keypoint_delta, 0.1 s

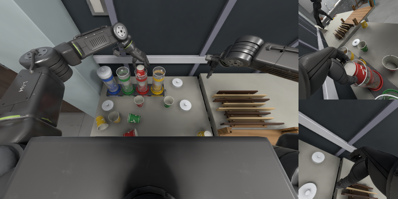R 301 382 361, 0 100 0, 30 0 95, 74, tips 13 -4 105, 17 83 105, 3 83 105, -11 84 102, -23 83 88. L -52 442 432, -2 100 -2, -98 -2 20, 44, tips 12 -11 105, 18 -67 106, 3 -67 105, -10 -62 103, -23 -64 92. Base. Head 0 63. Camera 646, 0 89 45, 100 0 0

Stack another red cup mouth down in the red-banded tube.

R500500500499500496501500504t500500500m500500500r500500500l500500500 L500511500496501502505501500t500502500i500498500m500497500r500497500l500497500 B500500500 E500499
